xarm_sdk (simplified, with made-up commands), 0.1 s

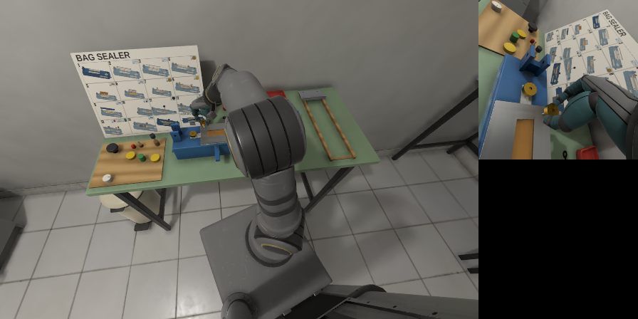R 491 46 889, 1 0 -100, 80 61 0, 11, tips 13 22 104, 13 53 106, 6 38 53. Base. Head -25 57. Camera 3 129 1374, 49 -23 -84, -42 -91 0
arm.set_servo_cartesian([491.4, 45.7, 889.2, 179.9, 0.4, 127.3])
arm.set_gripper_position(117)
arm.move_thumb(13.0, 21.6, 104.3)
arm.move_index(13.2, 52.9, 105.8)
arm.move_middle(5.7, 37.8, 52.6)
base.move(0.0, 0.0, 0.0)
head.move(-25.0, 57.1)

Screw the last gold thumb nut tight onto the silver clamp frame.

arm.set_servo_cartesian([491.8, 45.8, 883.0, 180.6, 0.2, 126.8])
arm.set_gripper_position(0)
arm.move_thumb(13.7, 32.7, 101.5)
arm.move_index(14.8, 41.3, 102.4)
arm.move_middle(5.7, 37.8, 52.5)
base.move(0.0, -0.1, 0.0)
